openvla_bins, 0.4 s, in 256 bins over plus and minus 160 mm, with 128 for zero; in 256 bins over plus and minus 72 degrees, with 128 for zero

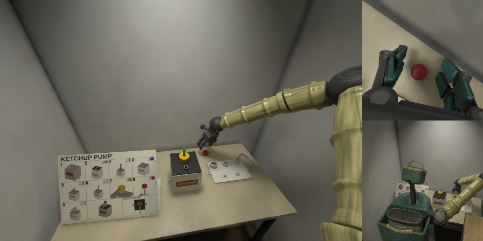R 162 162 921, -17 61 77, 90 -23 38, 66. Camera 693, 0 -86 -51

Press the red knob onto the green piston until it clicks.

130 132 134 129 127 128 151
